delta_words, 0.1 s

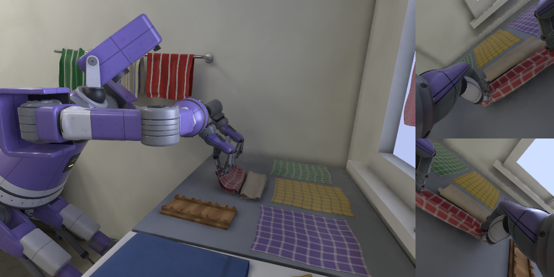R 73 308 901, 0 100 -1, 96 0 -26, 0, tips 15 37 125, 22 50 126, 5 50 126, -13 47 122. L 123 308 1079, 1 100 0, -96 0 27, 0, tips 16 -38 125, 21 -51 126, 3 -46 125, -12 -47 122. Base. Camera 1157, 1 21 98, 100 -6 0

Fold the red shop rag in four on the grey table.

R left 18 down 9 away 5 tipaway 0t503531486i497482491m499492495r500500500 L left 18 down 10 away 5 tipaway 0t503467484i498520491m502508496r500499500
